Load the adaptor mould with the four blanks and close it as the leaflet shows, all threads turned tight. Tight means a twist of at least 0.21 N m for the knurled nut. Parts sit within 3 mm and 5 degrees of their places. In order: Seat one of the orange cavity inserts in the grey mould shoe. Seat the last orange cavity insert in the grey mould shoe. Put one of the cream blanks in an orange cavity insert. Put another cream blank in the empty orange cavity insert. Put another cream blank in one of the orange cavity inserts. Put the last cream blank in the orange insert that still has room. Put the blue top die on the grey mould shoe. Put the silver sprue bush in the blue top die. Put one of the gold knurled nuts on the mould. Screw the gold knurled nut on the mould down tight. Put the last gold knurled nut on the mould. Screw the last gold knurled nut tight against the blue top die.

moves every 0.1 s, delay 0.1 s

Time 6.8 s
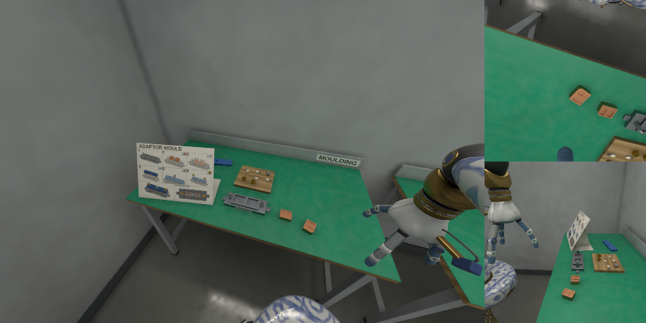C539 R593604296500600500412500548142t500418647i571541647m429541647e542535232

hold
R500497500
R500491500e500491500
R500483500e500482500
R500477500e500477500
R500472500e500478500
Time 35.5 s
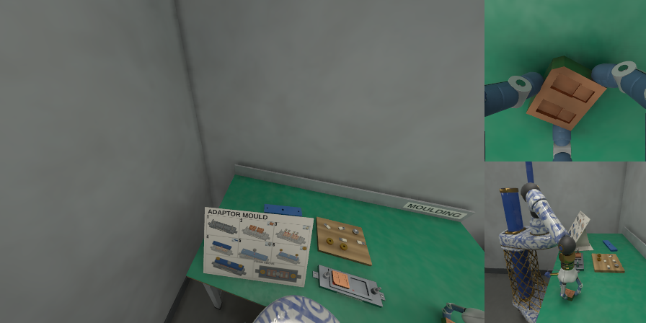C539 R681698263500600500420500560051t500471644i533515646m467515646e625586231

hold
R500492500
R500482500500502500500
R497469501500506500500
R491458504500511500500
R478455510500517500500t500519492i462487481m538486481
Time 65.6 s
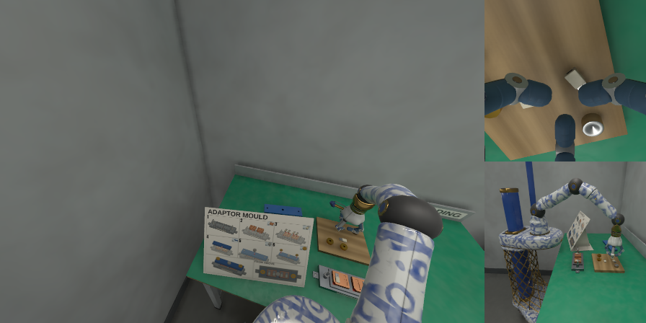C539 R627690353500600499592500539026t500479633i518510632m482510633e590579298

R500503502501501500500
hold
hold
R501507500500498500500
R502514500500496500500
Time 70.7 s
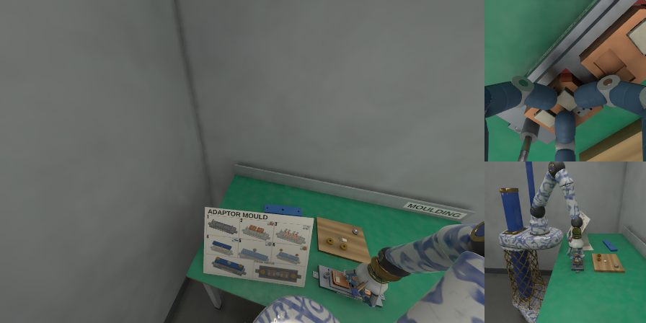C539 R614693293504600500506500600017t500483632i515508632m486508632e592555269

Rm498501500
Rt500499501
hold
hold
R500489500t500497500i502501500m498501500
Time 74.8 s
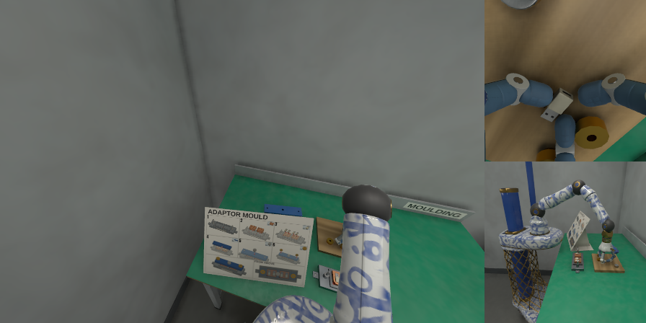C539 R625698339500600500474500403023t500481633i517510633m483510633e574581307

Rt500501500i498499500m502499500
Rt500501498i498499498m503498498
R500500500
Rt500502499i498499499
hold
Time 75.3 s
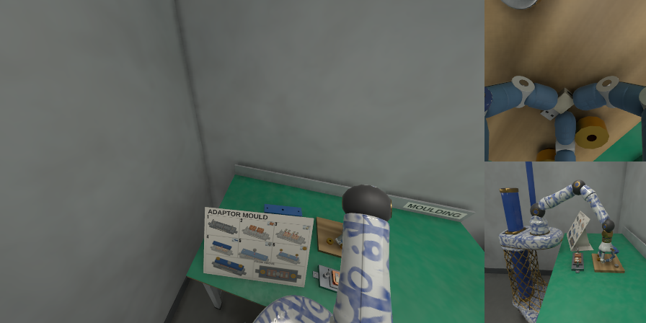C539 R625698339500600500474500403016t500484631i514508631m486508632e574581307

hold
R500489500501495500500
R500479500501487500500
R498474496500472500500
R496477493500457500500i498499499
R494483489500449500500
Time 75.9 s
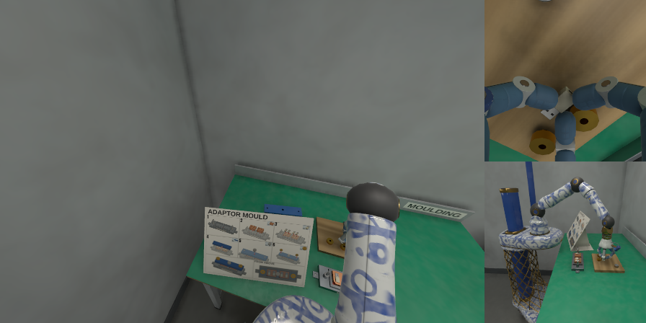C539 R625691338500600500494500400016t500485632i513508632m486508632e573575304

R492489484500448500500e510479479
R490494483500448500500e511481479
R491496483500448500500e511484481
R491498484500448500500e511487482
R491499484499448500500
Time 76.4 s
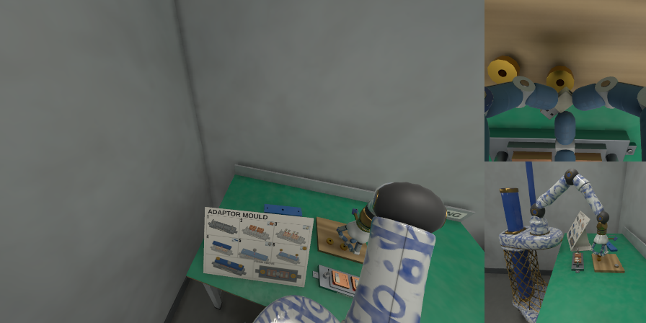C539 R621686331500600501577500436015t500484632i513508632m486508632e578564293

R491499484499448500500
R492499485500448500500
R492500485500449501500
R492500485500448501500
R492500485500448500500
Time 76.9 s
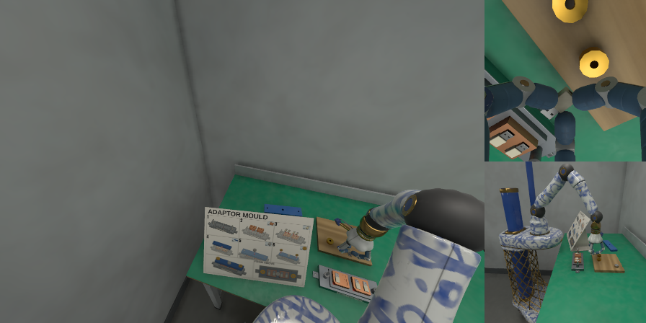C539 R616686323501600500597499525015t500484632i513508632m486508632e583559284

R492500485500448500500
R492500485499448500500
R492500485499448500500
R492500485500449501500
R491501485500449501500i499498498m501499500
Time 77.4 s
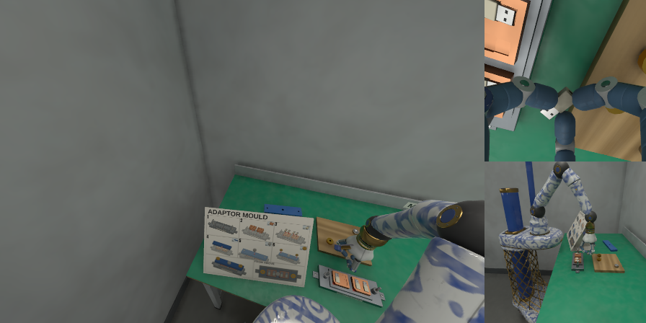C539 R612686315501600500536500593015t500484632i513508632m486508632e588556276

R491501484500448500500
R491501484500448500500
R491501483500448500500
R491502482500449500500i499500500
R489503480500448500500m502498499
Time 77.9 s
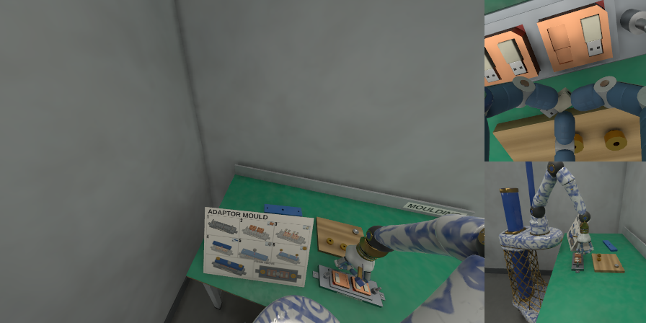C539 R607686307500600500445500584015t500484632i513507630m485508633e592554267

R489504480499450500500
R491507484499459500500
R493510488500469501500
R496507493500483501500
R498502497500494500500
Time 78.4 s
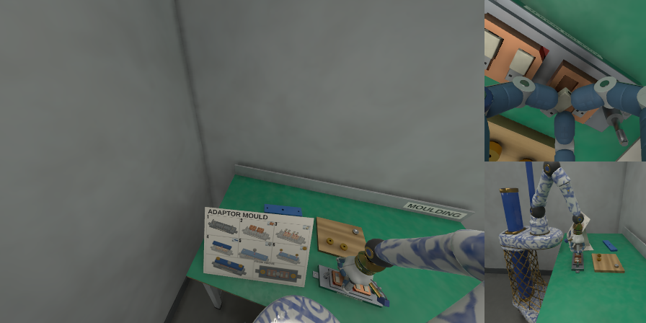C539 R602690298500600500402500519015t500485632i513507631m485508633e596554262

hold
hold
R502501500501493502500e510504492
R502502500501486503500
R502503500501489502500
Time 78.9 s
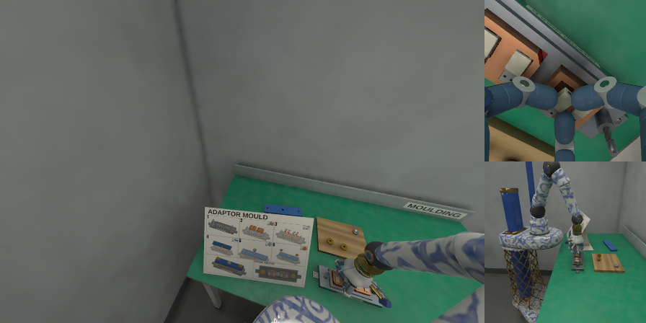C539 R602690297499600500400499510015t500485632i513507631m485508633e598555260

hold
R500503500500499500500
R500504500
hold
hold
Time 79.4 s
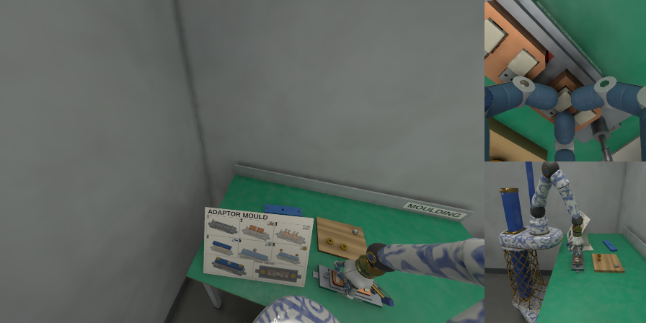C539 R602692297497600501400497499015t500485632i513507631m485508633e601557260

Rm503498498
hold
Rt500501500m502498498
Rm501499500
Rt500499500i501500500m499500500
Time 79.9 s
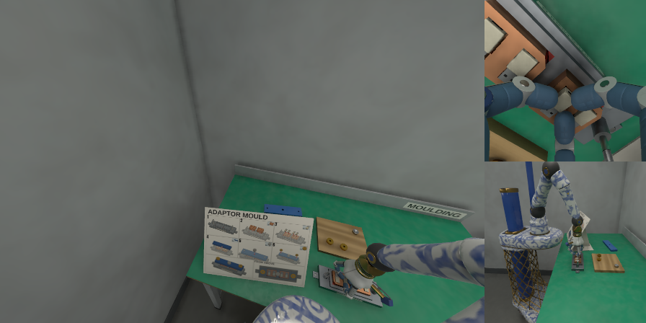C539 R602692297497600501400497499015t500484633i513507631m485508633e601557260

Ri501501500m498501500
Rt500498500i502501500
Rt500498500i502501501m499501500
Ri502501501
Ri501501501m500501500
Ri501501501
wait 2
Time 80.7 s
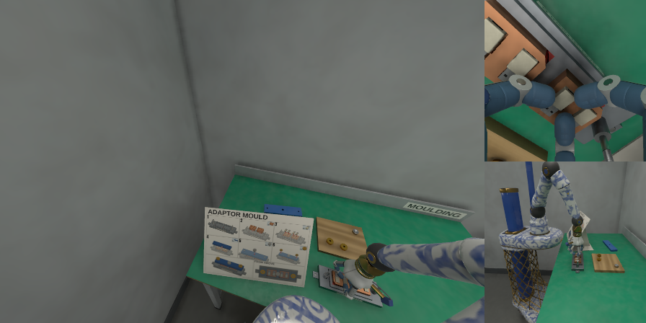C539 R602692297497600501400497499020t500482632i515508632m484509633e601557260

R500493499500500498500
R500484499499500497500
R499476500
R500472500
R500474500
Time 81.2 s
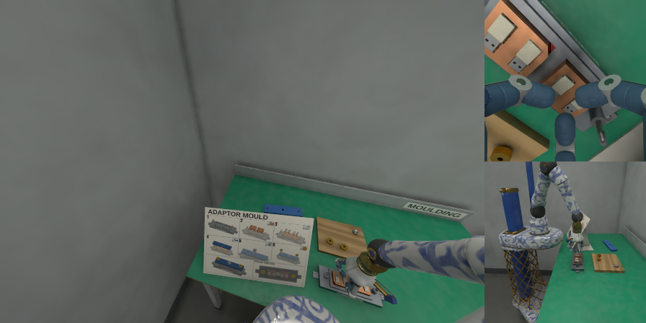C539 R602685297500600500400500499020t500482632i516509632m484509633e597553257

R500479500
R500488500500500500500
R500496500
hold
hold
Rt500497502i503502502m498501502
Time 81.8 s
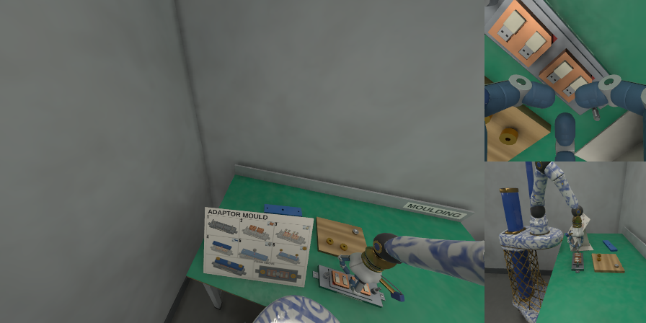C539 R602678297500600500400500499020t500482632i516509632m484509633e592548251

Rt500484511i514508511m486508511
Rt500464516i534520517m466519516
Rt500449512i547527512m453527511
Rt500454503i541524503m459524503
Rt500471498
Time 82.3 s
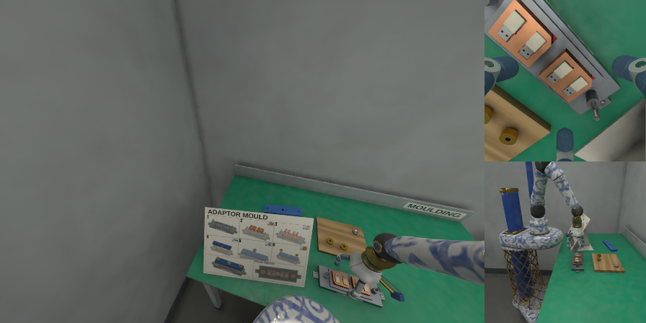C539 R602678297500600500400500499109t500438649i554531650m446531650e592548251

hold
hold
hold
R500488501500502500500t500508500i496498500m504498500
R500477506500504500500t500513500i491495500m509495500
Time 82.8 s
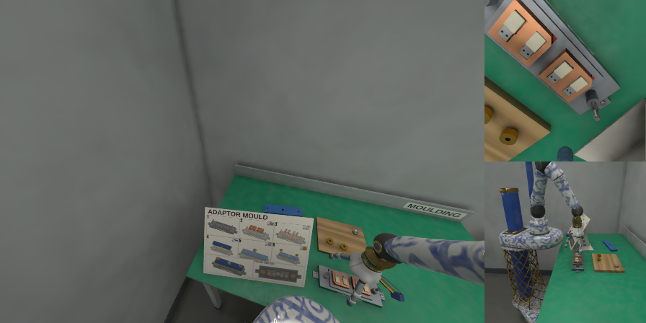C539 R602677297500600500400500500142t500418647i570540647m430541647e592548251

R500471522500510500500i490495499m509495499
R500472540500515500500t500508499i491495499m508495499
R501477555500520500500t500505499i491495499m509495499
R500483562500523501500t500505500i490494500m510494500
R499488565500526501500t500505500i489493500m510494500
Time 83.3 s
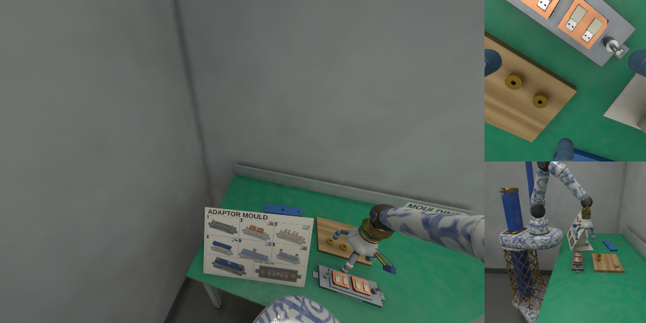C539 R602664315500600500403500525114t500434646i555532646m444532647e588546254

R498491565500527500500t500507500i495497500m509495500
R493494565501528499500t500508500i495497500m504498500e503522543
R486499563501529499500t500508500m504498500
R477505560501530500500t500497500
R468509556501530500500t500499500i494497500m507496500
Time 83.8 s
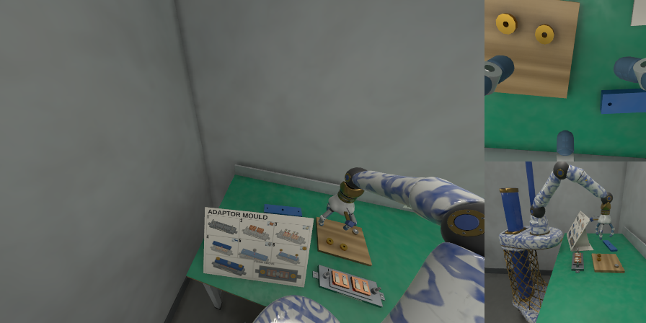C539 R598661349500600499428500569092t500445647i546527646m454527647e590557276

R461514550501530499500t500502500i499499500m501499500
R456518544501530499500t500506500
R452521541501529500500t500504500i498499500m501499500
R452523538501527500500t500503500i501501500m498501500
R455528536501525499500m499501500
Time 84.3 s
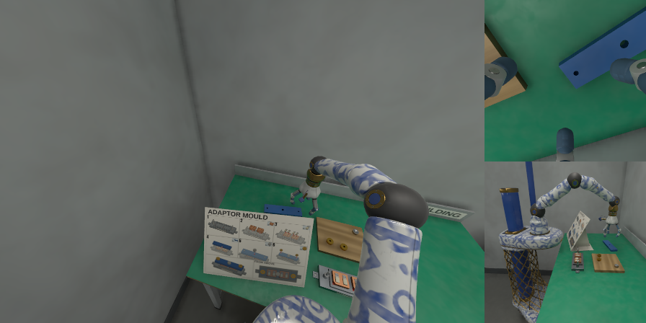C539 R576669374500600499473501596086t500447647i543525646m457525647e578570299

R459533533501523499500
R470536524501518500500
R481537515501514500500
R492532507501509500500
R498524502501505500500
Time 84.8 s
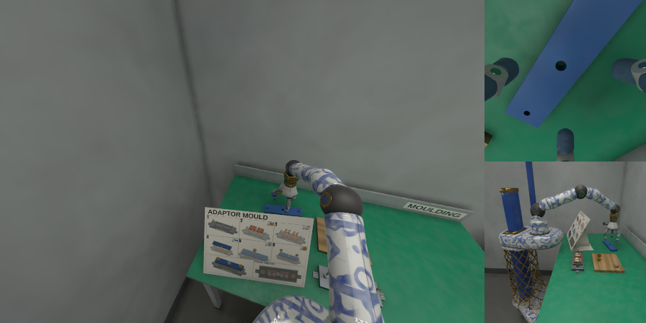C539 R560687387500600499508501600087t500448647i545526646m456526647e564588313

R500513500
R501504499501501500500
hold
hold
hold
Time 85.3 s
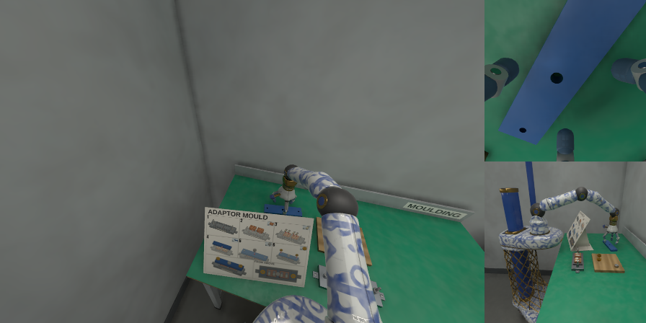C539 R560692387500600500511500599087t500448647i545526646m456526647e564592315

hold
R500509501500501500500
R500517502
R500520501500501500500
R500516500
R500509500
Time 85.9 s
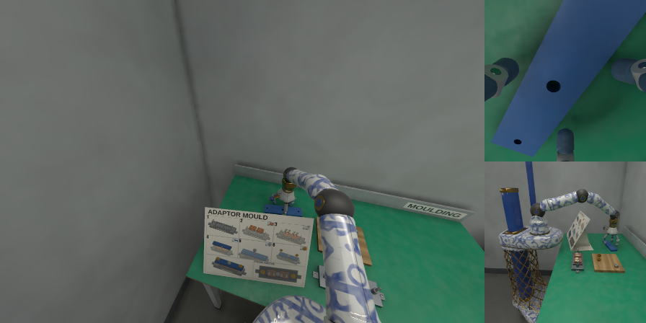C539 R560697387500600500512500599087t500448647i545526646m456526647e564595316

hold
hold
Rt500503500i497498500m502498500
Rt500505500i496497500m504497500
Rt500505500i496497500
Rt500505500i496497500m504498500
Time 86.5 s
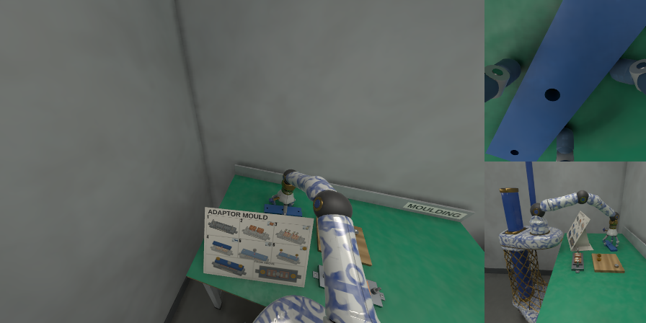C539 R560699387500600500512500599083t500451647i543525646m457525647e563597316

Rt500505500i496498500m504498500
Rt500505500i496498500m504498500
Rt500499500i496498500m504498500
Rt500499500i496497500m500499500
Ri496497500m499500500
Ri496497500
Ri496497500
Ri496497500
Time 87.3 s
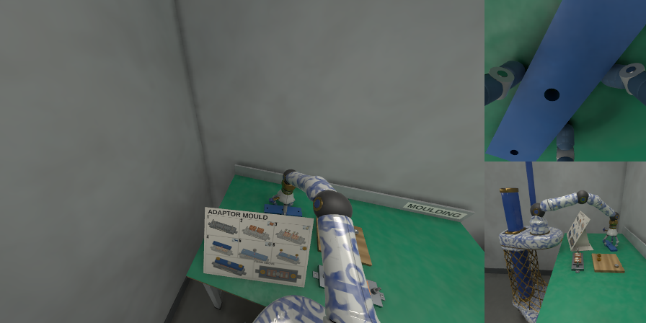C539 R560699387500600500512500599072t500453647i535521647m461522647e563597316

Ri496496500
Ri496496500
Ri496496500
Rt500507499i493494498m508495499
Rt500519496i480487492m522487494
Rt500529491i469480484m533481486
Rt500532490i471479483m529481486
